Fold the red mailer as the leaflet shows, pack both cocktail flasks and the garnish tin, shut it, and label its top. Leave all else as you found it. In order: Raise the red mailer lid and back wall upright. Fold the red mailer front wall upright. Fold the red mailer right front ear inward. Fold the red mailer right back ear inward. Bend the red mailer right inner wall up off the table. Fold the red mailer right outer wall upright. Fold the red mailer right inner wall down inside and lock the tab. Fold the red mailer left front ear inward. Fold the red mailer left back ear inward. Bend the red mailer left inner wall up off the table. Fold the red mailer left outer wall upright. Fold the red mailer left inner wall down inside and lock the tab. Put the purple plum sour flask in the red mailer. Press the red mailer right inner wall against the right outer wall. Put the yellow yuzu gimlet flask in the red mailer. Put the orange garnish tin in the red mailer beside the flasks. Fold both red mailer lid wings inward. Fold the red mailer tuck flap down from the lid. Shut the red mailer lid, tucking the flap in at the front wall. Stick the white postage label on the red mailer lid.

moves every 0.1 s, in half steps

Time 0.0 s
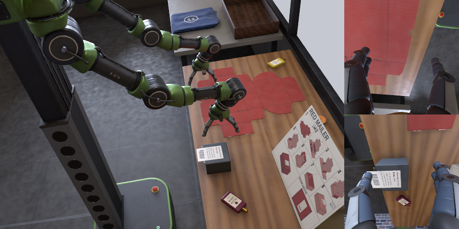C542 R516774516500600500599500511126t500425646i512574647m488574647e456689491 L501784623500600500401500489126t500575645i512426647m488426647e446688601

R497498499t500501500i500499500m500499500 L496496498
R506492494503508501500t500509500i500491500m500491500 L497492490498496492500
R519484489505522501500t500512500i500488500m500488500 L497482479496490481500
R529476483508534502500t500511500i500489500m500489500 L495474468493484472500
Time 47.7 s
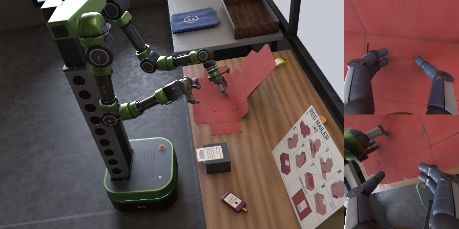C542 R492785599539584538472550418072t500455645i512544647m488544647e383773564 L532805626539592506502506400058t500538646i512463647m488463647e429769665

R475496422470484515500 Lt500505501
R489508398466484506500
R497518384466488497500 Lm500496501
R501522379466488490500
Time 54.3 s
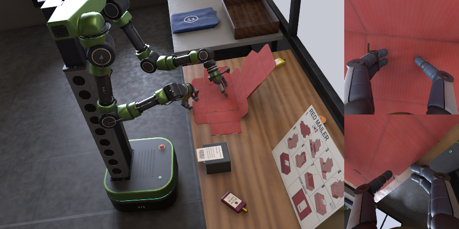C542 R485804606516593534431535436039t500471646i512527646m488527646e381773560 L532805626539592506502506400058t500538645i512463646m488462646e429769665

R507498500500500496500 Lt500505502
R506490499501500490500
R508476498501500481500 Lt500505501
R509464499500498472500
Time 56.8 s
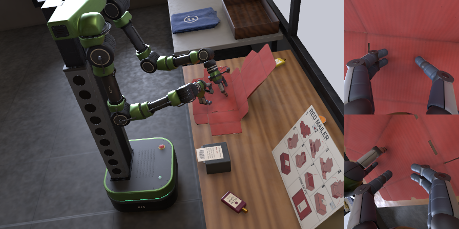C542 R508795603539584537457552426040t500471646i512528647m488527646e396775563 L532805627539592506503505400058t500538645i512463646m488463646e429769665

R433496509501526530500
R433498509501528530500
R433498509501528530500 Lm500498501
R433502509501526530500
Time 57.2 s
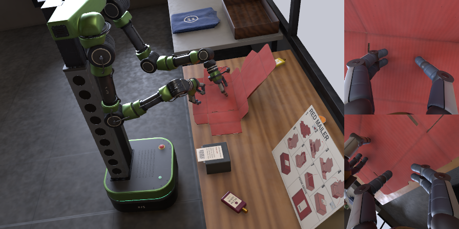C542 R495795605529590531437543436040t500471646i512528647m488527646e387774562 L532805626539592506503505400058t500538645i512463646m488463646e429769665

R432518507501522525500
R432536507502518520500
R446550504
R469552502501504506500
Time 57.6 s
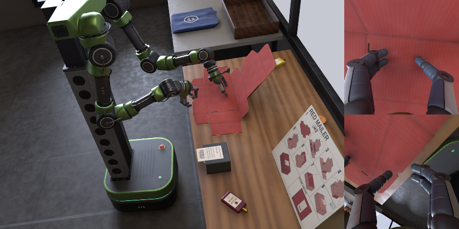C542 R484801606522593530426536443040t500471646i512528647m488527646e378772559 L532805626539592506503505400058t500538645i512463646m488463646e429769665

R493538500
R507518500 Lt500508501
R512506500
R513504499
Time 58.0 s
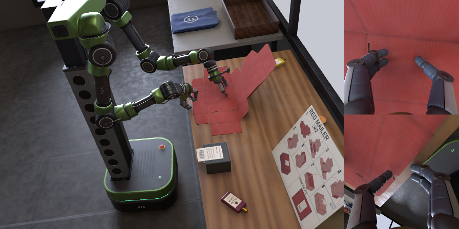C542 R484804606522593530426535443039t500471646i512526646m488527646e377772558 L532805627539592506503505400058t500539646i512463646m488463646e429769665

Ri500502501
Lm500497502
Ri500503501
hold
Ri500504501
Ri500504502
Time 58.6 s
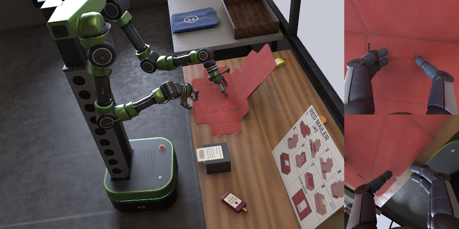C542 R485804605522593530426535443039t500471646i512526646m488527646e378772559 L532805627539592507503506400058t500539646i512463646m488463647e430769665

R506504499 Lm500496501
R510504497i500505502
hold
R508502498
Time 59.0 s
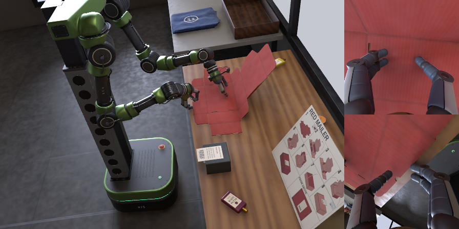C542 R486804605522593530426535443039t500471646i512526646m488527646e378772559 L532805627539592506503506400058t500539646i512463646m488463647e430769665

R507496500i500505501
R507490500i500505501 Lt500508500
R500490500i500505501 Lm500495500
R490494499i500501500
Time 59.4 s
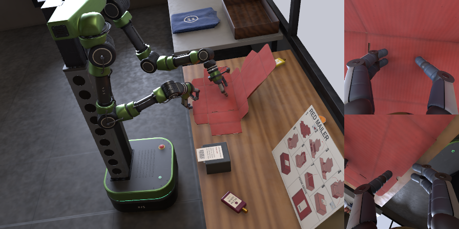C542 R486803605522593530426535443041t500471646i512531648m488527646e379773559 L532805627539592507503506400059t500539645i512463646m488463646e430769665

R486508499i500498499 Lm500495501
R488516500i500497499 Lt500508501
R498516501i500497499
R507508500
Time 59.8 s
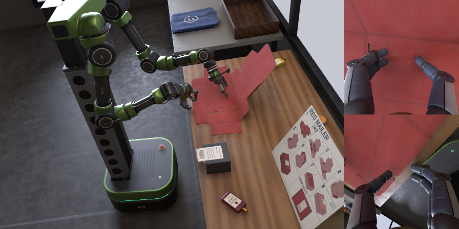C542 R484804605522593530426535443039t500471646i512527646m488527646e377772558 L532805626539592506503506400059t500539645i512463646m488463646e430769665

R514506501
R516504500i500501501
R513504502 Lt500508502m500495502
R507502500499500498500i500502502
